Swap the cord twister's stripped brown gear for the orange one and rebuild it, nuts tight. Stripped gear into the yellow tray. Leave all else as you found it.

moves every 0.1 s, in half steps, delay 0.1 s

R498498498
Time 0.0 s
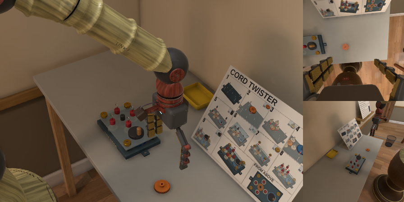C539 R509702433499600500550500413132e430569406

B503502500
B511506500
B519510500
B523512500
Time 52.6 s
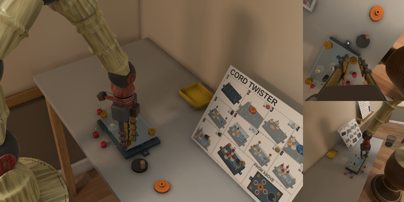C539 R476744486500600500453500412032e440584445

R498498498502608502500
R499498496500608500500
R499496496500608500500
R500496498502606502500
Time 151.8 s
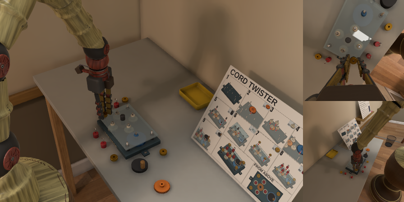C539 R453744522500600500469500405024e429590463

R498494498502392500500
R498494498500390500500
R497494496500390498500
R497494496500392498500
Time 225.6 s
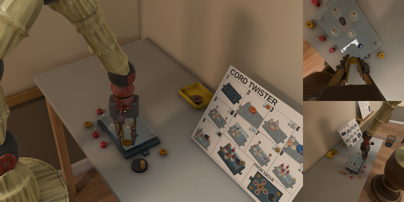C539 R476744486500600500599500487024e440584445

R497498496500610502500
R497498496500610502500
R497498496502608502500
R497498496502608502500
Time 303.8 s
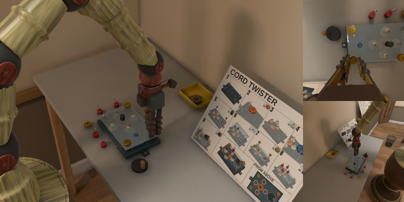C539 R497744499500600500447500585025e451592452

hold
hold
R499498496500528500500
R499498496500560500500
R499498496500584500500
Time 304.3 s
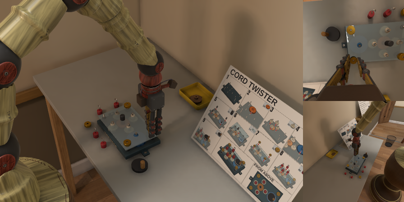C539 R497744499500600500453500589024e451592452

R499498496502598502500
R499498496502604502500
R499498496502606502500
R497498496500606500500
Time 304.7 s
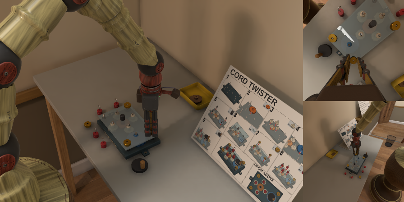C539 R498744499500600500520500598024e451592452

R497498496500606500500
R497498496502606502500
R497498496502606502500
R499498496502606502500
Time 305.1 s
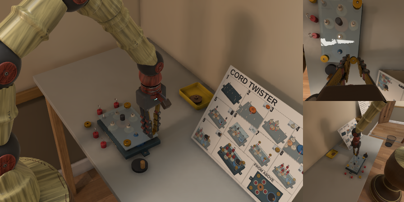C539 R498744499500600500584500555024e451592452

R500498498500604502500
R500498498500604502500
R500498498500606502500
R500498498502606502500
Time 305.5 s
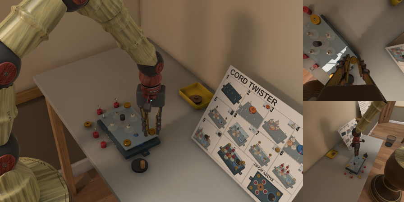C539 R497744499500600500598500480024e451592452

R500498498502606502500
R500496498502606502500
R500496498502604500500
R500496498502606500500
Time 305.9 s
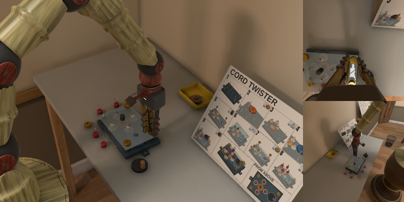C539 R497744499500600500555500416024e451592452

R500496498502606502500
R500496498502606502500
R500496498502608500500
R500496498502608500500
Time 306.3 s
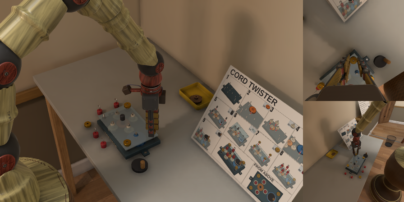C539 R497744499500600500481500402025e451592452

R500498498502604500500
R500498498500590502500
R500496498500574502500
R500496498500544500500
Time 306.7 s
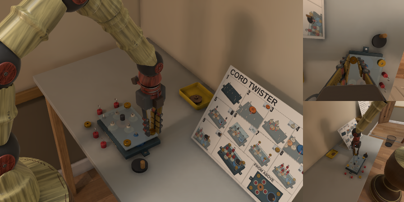C539 R497744499500600500420500440025e451592452

hold
hold
hold
R499496496502502500512
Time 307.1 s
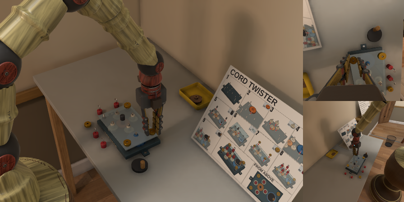C539 R497744499500600499410500456024e451592452

hold
hold
hold
hold
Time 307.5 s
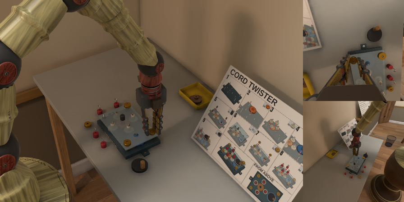C539 R497744499500600500410500457024e451592452

hold
hold
hold
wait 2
R500488498500488500500
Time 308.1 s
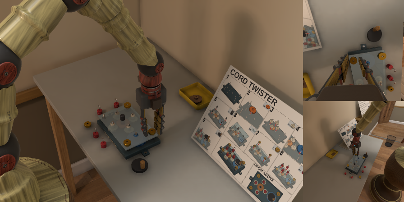C539 R497744499500600500410500457036e451592452

R498480498500476500500
R492472501500470500500
R482472503500466500500
R469474508500464498500
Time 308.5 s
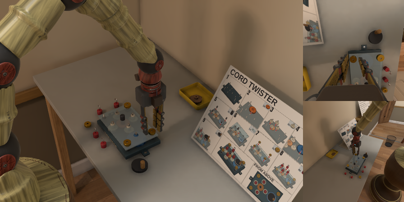C539 R497741499500600500417500445036e450590451

R454478515500464500500
R438486521500464500500
R428492522500464500500
R421496525500464500500
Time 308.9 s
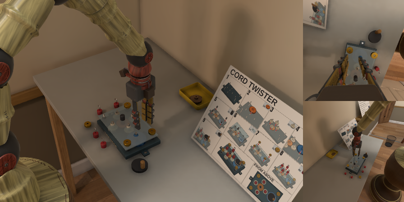C539 R487737503501600500435500424036e443587451

R417496526500464502500
R415496528500464502500
R417498528500464502500
R417498526500464502500
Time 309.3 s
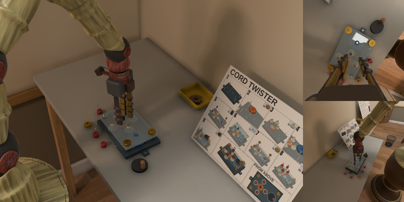C539 R470737509501600500457500410036e435585453

R417498528500464502500
R417498528502464502500
R419498526502464502500
R428502522500464500500
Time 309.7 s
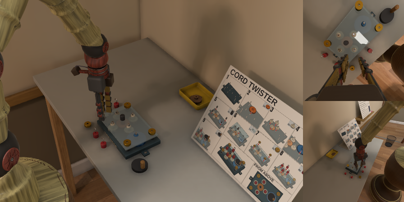C539 R452737515501600500483500401036e426584456

R442510518500464500500
R458520514500464502500
R473526508500464502500
R486530502500464502500
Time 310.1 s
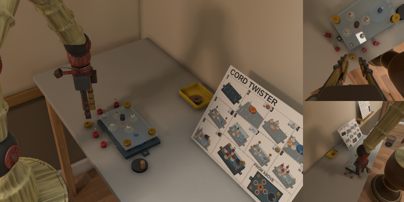C539 R439740520501600500510500401036e421586460

R494530499502464502500
R498524498502464500500
R498518498500464500500
R498514498500468500500
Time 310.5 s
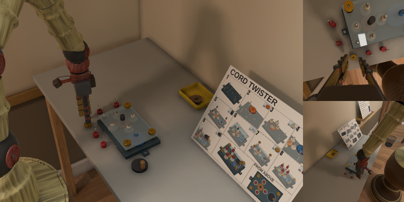C539 R438747521500600500537500407036e421590464

R500510498502474500500
R499506496502484500500
hold
R500498498500500500500
